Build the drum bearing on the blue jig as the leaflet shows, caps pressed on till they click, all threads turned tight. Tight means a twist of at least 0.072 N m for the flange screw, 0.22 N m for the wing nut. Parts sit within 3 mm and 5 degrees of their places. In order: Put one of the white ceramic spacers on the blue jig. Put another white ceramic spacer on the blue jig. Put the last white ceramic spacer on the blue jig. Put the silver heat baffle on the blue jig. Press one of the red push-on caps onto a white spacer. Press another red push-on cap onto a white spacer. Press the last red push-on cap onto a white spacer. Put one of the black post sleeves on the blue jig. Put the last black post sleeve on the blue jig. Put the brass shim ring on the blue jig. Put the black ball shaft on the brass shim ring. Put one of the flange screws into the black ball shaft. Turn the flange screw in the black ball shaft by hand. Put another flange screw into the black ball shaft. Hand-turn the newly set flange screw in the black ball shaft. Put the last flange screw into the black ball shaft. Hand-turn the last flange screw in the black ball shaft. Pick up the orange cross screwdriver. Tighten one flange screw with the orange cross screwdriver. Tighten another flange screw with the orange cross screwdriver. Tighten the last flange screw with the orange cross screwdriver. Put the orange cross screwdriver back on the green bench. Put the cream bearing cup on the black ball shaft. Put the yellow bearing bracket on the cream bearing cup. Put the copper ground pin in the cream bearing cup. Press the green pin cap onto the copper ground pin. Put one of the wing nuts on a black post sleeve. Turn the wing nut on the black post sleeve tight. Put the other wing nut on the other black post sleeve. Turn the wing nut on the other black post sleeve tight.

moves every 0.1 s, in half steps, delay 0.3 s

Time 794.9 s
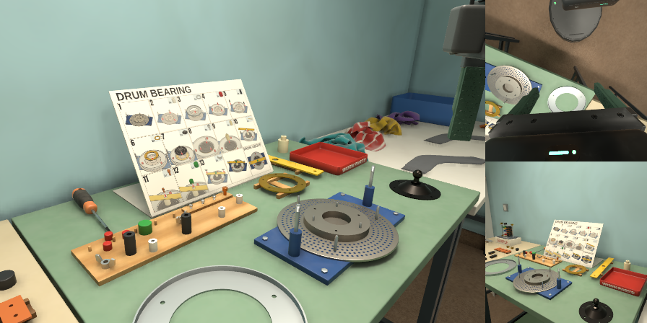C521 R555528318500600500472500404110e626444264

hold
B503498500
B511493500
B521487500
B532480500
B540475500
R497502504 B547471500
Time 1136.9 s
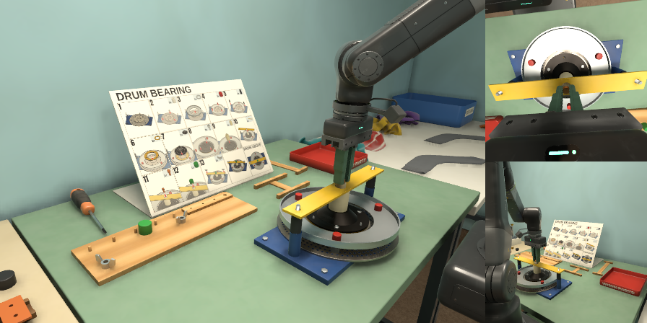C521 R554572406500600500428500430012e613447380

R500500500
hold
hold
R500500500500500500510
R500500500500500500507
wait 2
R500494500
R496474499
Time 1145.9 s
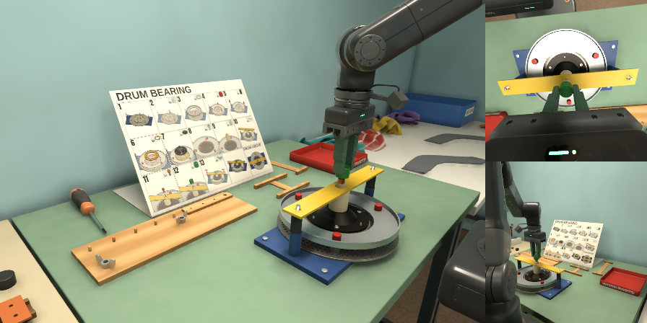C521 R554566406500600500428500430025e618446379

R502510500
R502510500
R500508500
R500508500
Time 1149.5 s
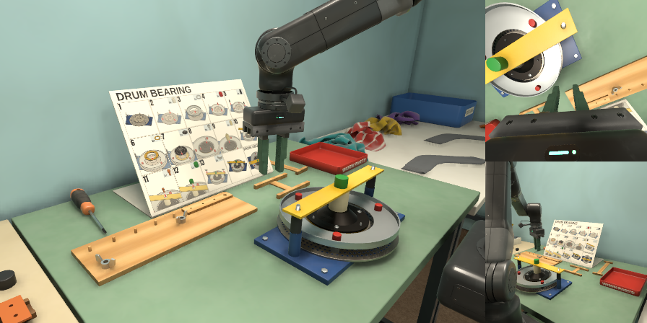C521 R515569407501600500407501464025e586456382

R395544504502532502500
R407546505502528502500
R424546502500522502500
R453542501500514502500
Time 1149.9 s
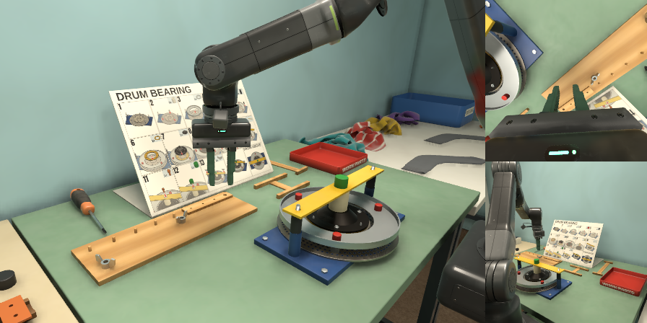C521 R490576408501600500401501490025e566470384

R478534500500508502500
R494520501
R502512500
R504506501
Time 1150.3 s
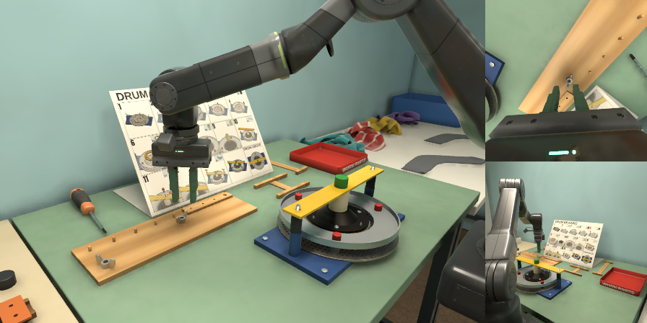C521 R473587408501600500400501507025e552485384

hold
hold
hold
hold
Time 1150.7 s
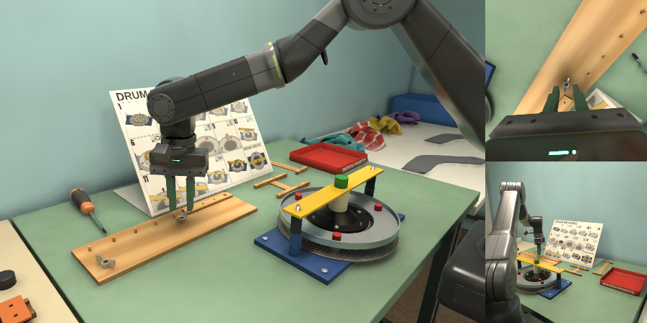C521 R472591408500600500400500508025e550487385

hold
R504496499
hold
hold
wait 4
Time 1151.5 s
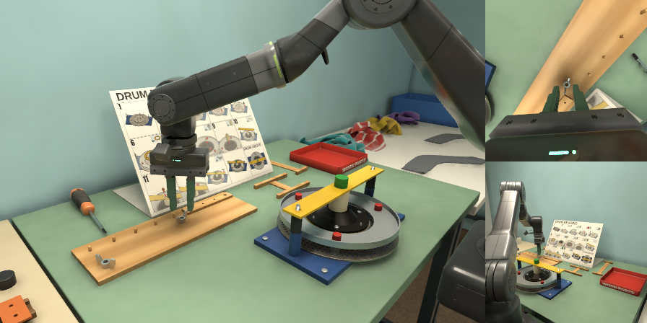C521 R472590408500600500400500508025e550487385

R500512500
R500526500
R502530498
R504524499
R502514500
R502508500500500500474
hold
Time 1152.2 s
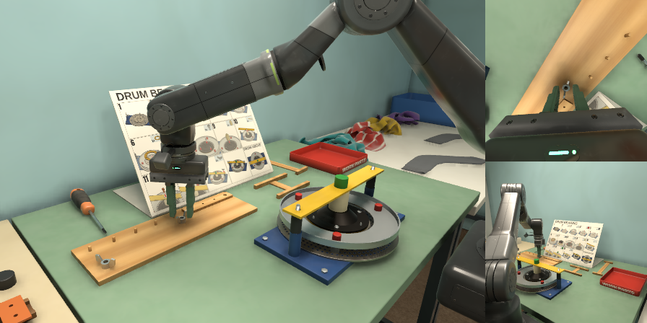C521 R472595408500600500400500508025e549489385

hold
hold
hold
hold
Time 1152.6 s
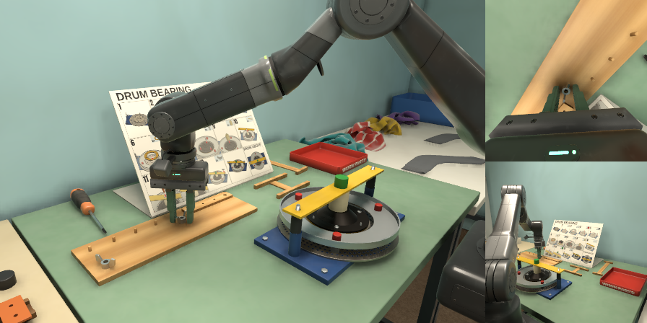C521 R472598408500600500400500508025e548491385

R504494499
R513474494500498500500
R527450487500494500500
R554432476500488500500
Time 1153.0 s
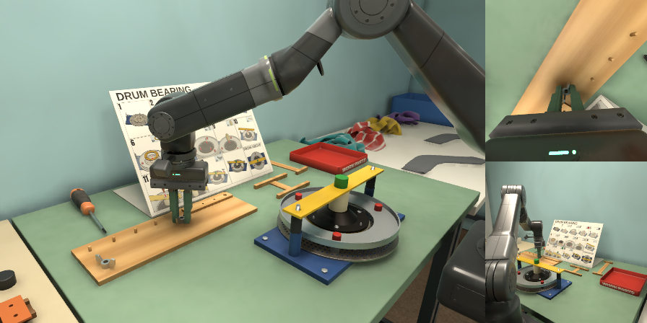C521 R472598408500600500400500508014e548491385

R578426464500484500500
R592428457500480500500
R597434453500478500500
R599442452500478498500
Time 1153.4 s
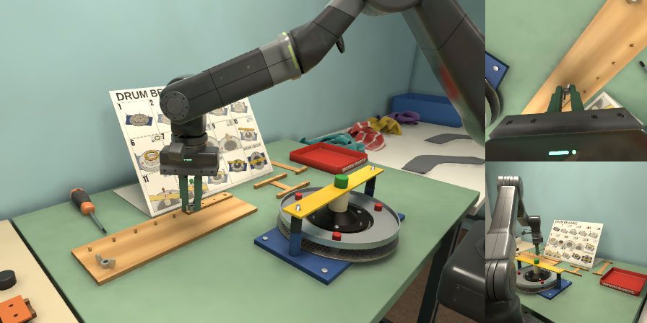C521 R480587404500600500400500502014e554482383

R601446450500478498500
R606452449500478498500
R607460449498478500500
R598474454498478500500
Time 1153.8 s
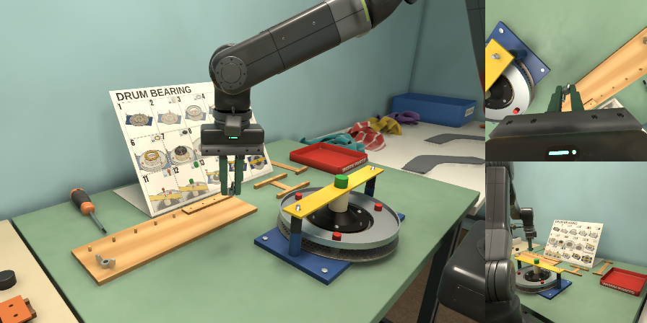C521 R501573394499600500401499486014e573464377

R585488459500482498500
R556506472500488498500
R529520487
R511522496498498500500
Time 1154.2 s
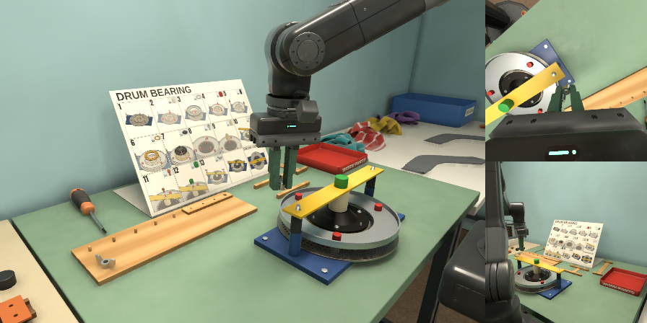C521 R522566383499600500405499470014e594452373

R504516499
hold
hold
hold
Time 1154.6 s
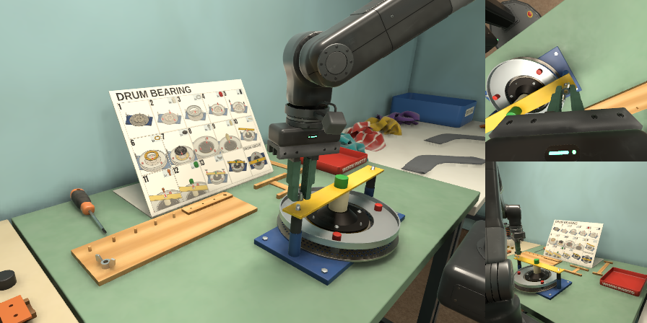C521 R528570380500600500406500466014e598451372

hold
R502500500
R502500502
R500500502
hold
R502500500
hold
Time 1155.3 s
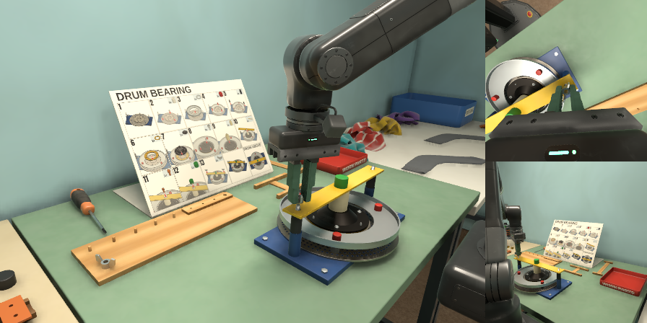C521 R528570380500600500406500466014e598451372

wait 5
R502502500
R502504500
R504508501
R504510501
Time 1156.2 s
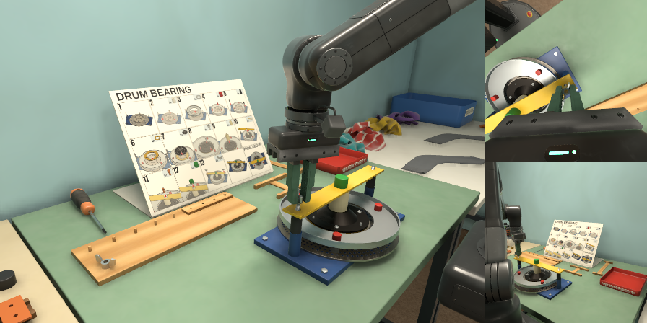C521 R528571380500600500406500466014e598451372

R502510500
R502506500
R502498500
hold
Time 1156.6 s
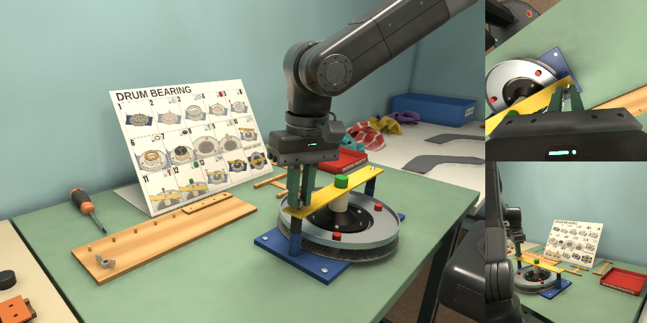C521 R528573380500600500406500466014e597452372

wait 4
R502498502500546500500
R502498502500584500529
R502498500500562500500
R502498500500522500500
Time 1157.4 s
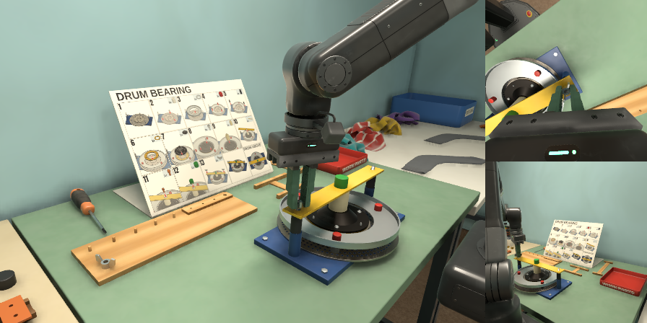C521 R528573380500600500406500466014e596452372

hold
hold
hold
R504500501500502500500
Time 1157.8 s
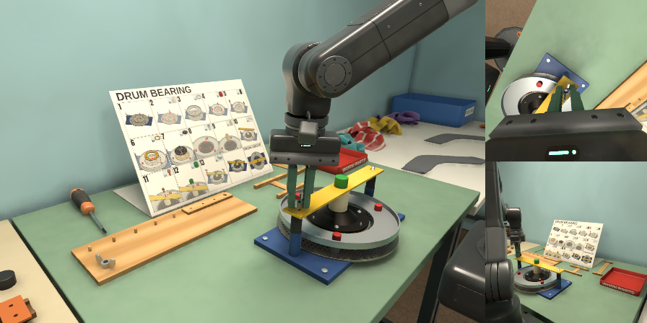C521 R528573380500600500400500507014e596452372

R508498500500512500500
R514498501500522500500
R522498510500528500500
R528500522500530500500
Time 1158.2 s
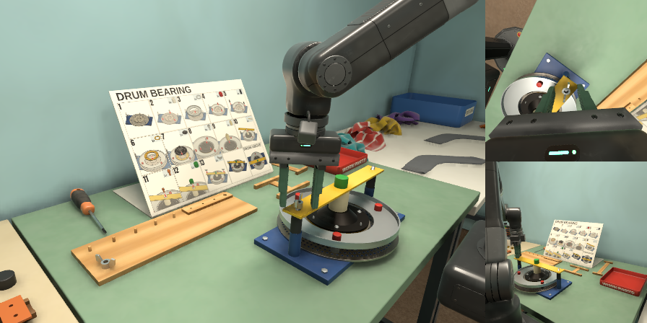C521 R528573380500600500400500507043e596452372

R533500521500530500500
R535498509500526500500
R532498492500516500500
R529500477
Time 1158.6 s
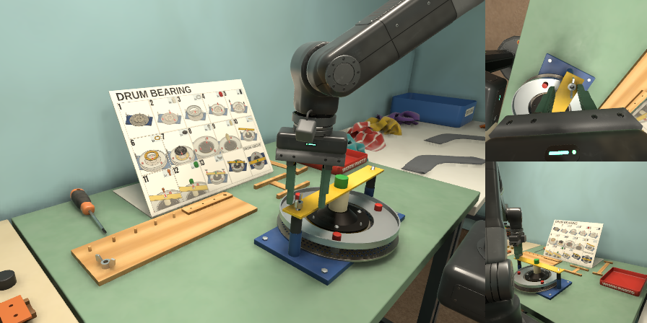C521 R532573382500600500404500527043e599451373

R517500467
R504500460
R489498461
R478498465
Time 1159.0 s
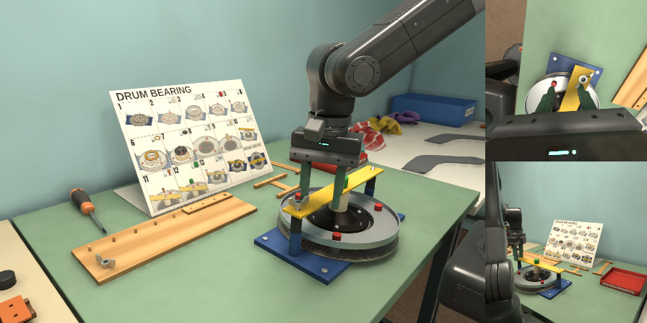C521 R538573381500600500408500539043e604449373

R469500480
R467500494
R469500510
R475500524
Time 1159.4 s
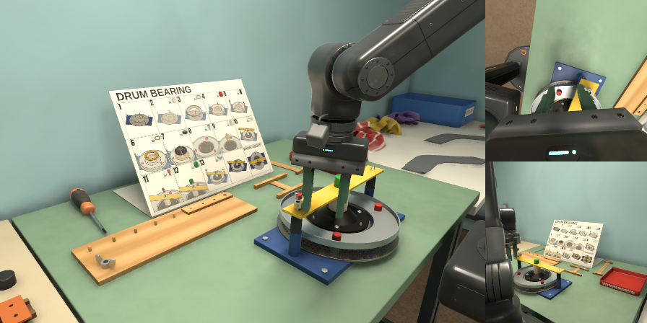C521 R536573373500600500408500539043e603449370

R485500536
R498498542
R514498541
R527500538
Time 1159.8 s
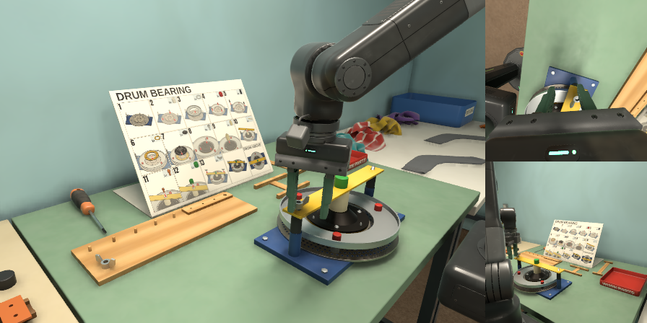C521 R530573374500600500408500539043e598451370

R534500523
R537498507
R532498490
R529500477
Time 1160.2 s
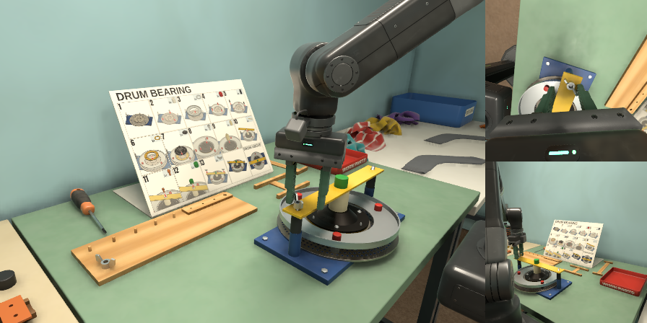C521 R532573382500600500408500539043e599451373

R517500467
R504500460
R487500461
R478500465
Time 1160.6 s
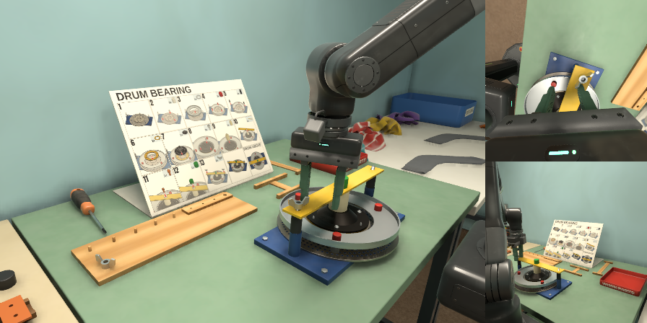C521 R538573381500600500408500539043e604449373

R470498478
R467498494
R469500512
R475500526
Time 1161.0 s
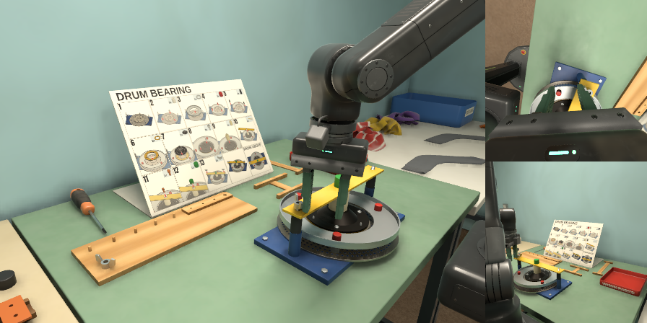C521 R536573373500600500408500539043e602450370

R487500534
R498500540
R514500541
R528500536
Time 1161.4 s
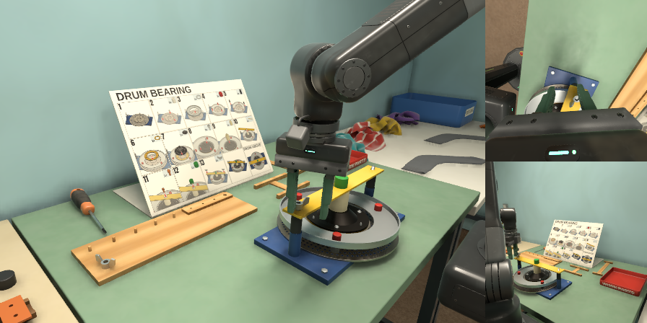C521 R530573374500600500408500539043e597451370

R534498523
R535498507
R532498490
R529500477
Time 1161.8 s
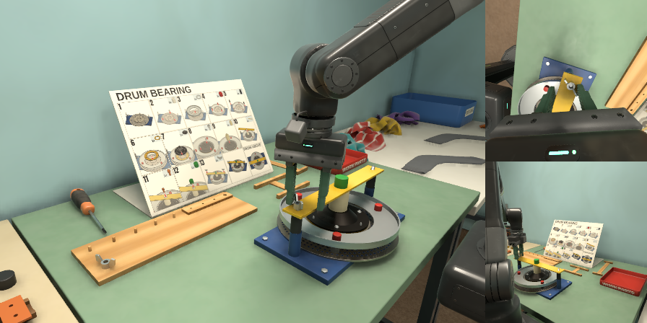C521 R532573382500600500408500539043e599451373

R517500467
R504500460
R489500461
R478500467
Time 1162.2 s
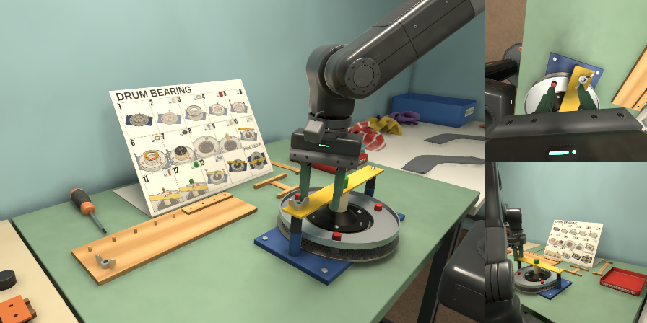C521 R538573381500600500408500539043e603449372

R470498478
R465498493
R468500510
R475500524
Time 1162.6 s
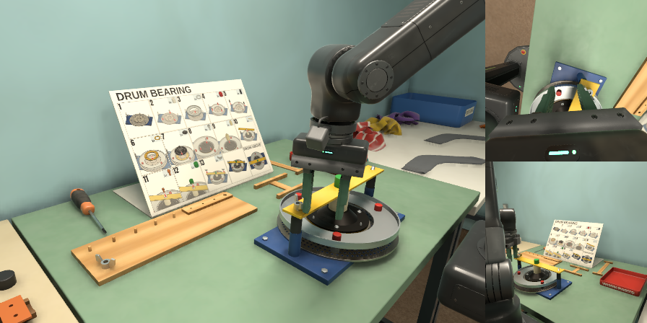C521 R536574373500600500408500539043e602450370

R487500534
R500500543
R514500541
R528498536
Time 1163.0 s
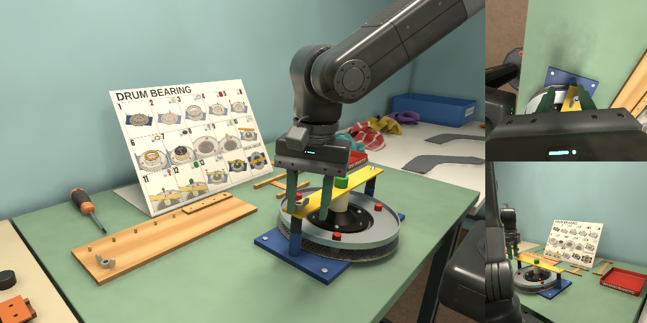C521 R530573374500600500408500539043e597451370

R534498523
R537500507
R532500490
R527500477
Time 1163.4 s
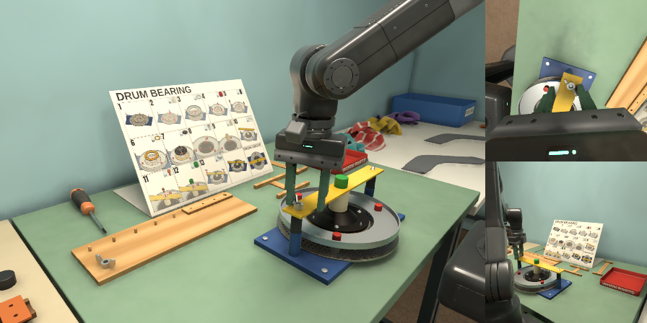C521 R532574382500600500408500539043e598451373

R517500467
R504498460
R489498461
R478500467
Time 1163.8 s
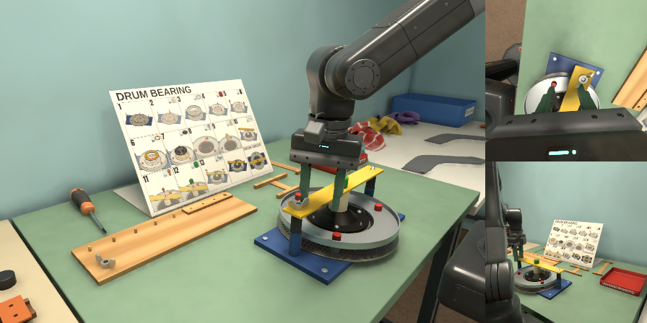C521 R538574381500600500408500539043e603449372

R469500480
R467500494
R469500510
R473498523
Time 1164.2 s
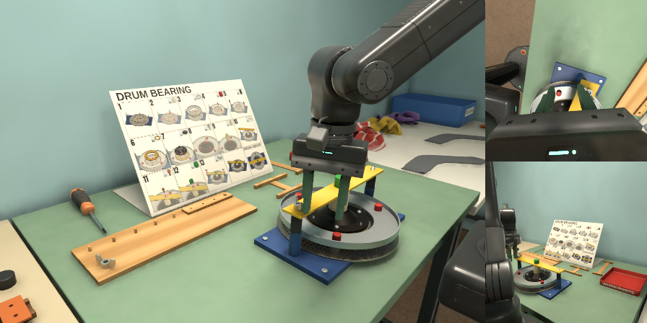C521 R536574373500600500408500539043e602450370

R485500534
R496500540500500500481
R498500530
R495500517
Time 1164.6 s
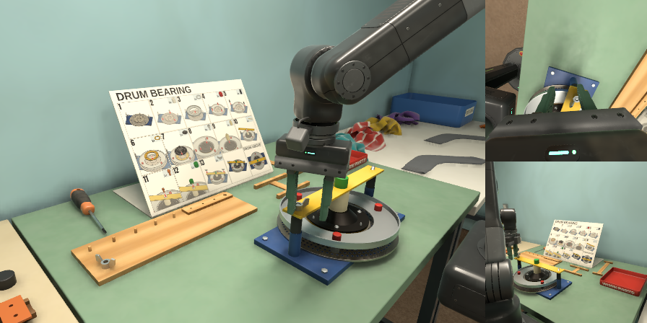C521 R530574374500600500408500539043e597452370

R495500507
R500498502
hold
R502498500500500502476
